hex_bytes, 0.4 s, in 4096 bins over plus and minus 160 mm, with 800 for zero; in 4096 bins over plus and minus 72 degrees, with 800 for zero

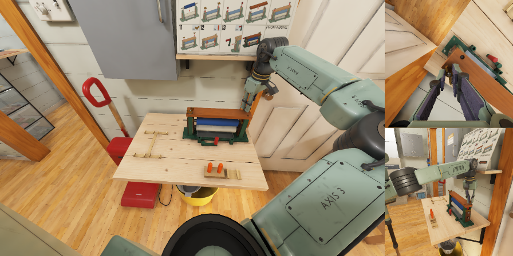R 263 347 520, 1 99 14, -82 8 -56, 14. Base. Head 21 43. Camera 539, 0 69 73, 100 0 0

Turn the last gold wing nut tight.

8007FF80680380031E9AD800800800800800
